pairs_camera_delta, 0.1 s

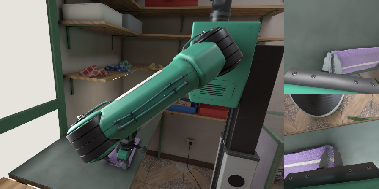R -83 358 794, -7 92 39, -29 36 -89, 12. L -188 340 825, 27 83 48, 28 -55 79, 6. Base. Camera 1387, 5 -96 -28

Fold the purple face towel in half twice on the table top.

R: position x=+0 y=+6 z=+2 rotation rx=+4.8 ry=+0.6 rz=-1.1 grip=-2 | L: position x=+0 y=+2 z=+1 rotation rx=-0.1 ry=+0.0 rz=+0.0 grip=-1 | base forward=+0 left=+0 turn_left=+0.0
